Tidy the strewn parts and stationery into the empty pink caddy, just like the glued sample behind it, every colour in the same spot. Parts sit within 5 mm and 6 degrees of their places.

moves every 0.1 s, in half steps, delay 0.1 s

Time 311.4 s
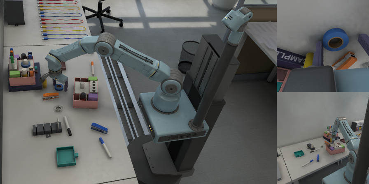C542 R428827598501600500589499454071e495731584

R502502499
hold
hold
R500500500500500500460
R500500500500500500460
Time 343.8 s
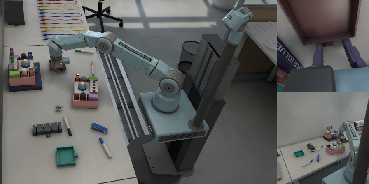C542 R423826631498600509596499528040e496742604

R500502500
hold
hold
R500500500500500500460
hold
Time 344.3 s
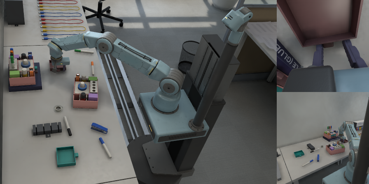C542 R423826631498600509596499528040e496742604

hold
hold
hold
hold
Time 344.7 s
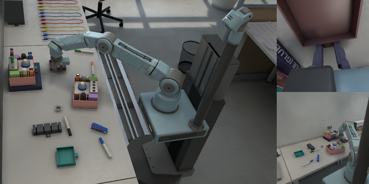C542 R423826631498600509596499528021e496742604

hold
hold
R500486500
R499470498500502500500
R501458490498520501500
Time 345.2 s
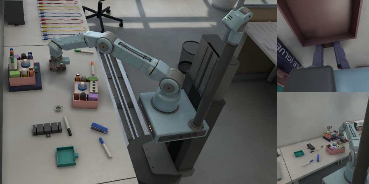C542 R423823631498600509596499528021e496740604

R501454476497542499500
R500452455497556499500
R500456439497562499500
R502464431497564499500
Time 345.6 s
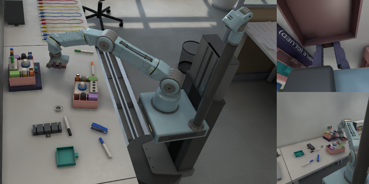C542 R423814624501600508600500495021e496735599

R502472428497566499500
R503480425497566499500
R503486422497566499500
R503492422500566500500
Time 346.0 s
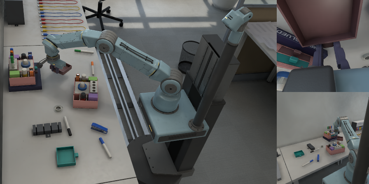C542 R424809608504600505585499448021e496729588

R505500424502566499500
R506508423501566497500e498496452
R508516426501566497500
R512526436501564497500
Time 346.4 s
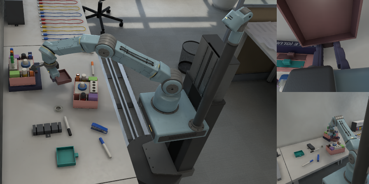C542 R425810590508600503544499410021e495727574

R516538446502560496500
R521548470501542497500
R528556488502526499500
R523546500
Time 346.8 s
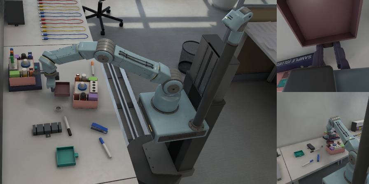C542 R430820582510599502512501401021e495729567

R514532500500502500500
R507514503
R503502501
hold
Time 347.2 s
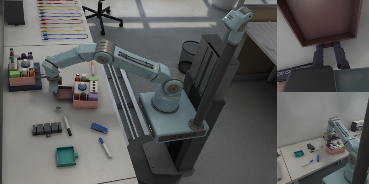C542 R432824582510599502511501401021e494730566

R500500500
hold
R506502501499502498500
R510502501
R514502500
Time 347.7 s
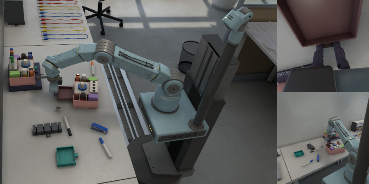C542 R433825582511599501510500401021e495729566

R517500501
R520500502
R520500502
R512498500
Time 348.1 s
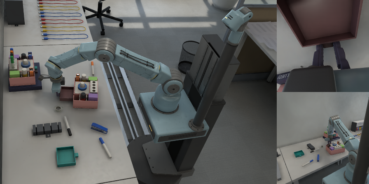C542 R437825582511599501511500401021e496726566

hold
hold
R531500504
R565500509
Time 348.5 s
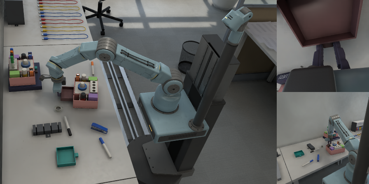C542 R440825583511599501511500401021e497724566

R576498509e529446505
R568500507e526456507
R548500505e517472504
R525500503e508486502
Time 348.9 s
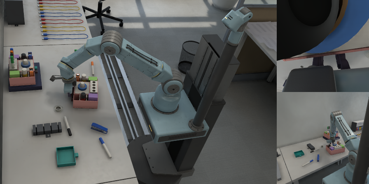C542 R453825584510599501511500401021e502715566

Re503496501
hold
R500500500
hold
R500500500500500500510
R500500500500500500504
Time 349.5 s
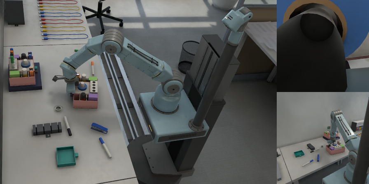C542 R455825584511599501511500401021e503713567

hold
hold
hold
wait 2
R499478503500500500540
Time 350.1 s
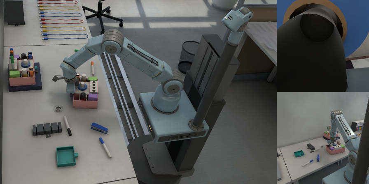C542 R455825584511599501511500401025e503713567

R496456500500498500540
R480446479498488501540
R462454451498474504535
R447464427497456507500
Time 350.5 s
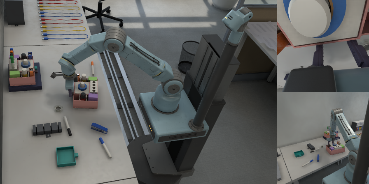C542 R451815580509600501520499402063e506709565

R441476417495442508500
R440492415495434508500
R447502422498436508500e483528487
R462514443498450508500
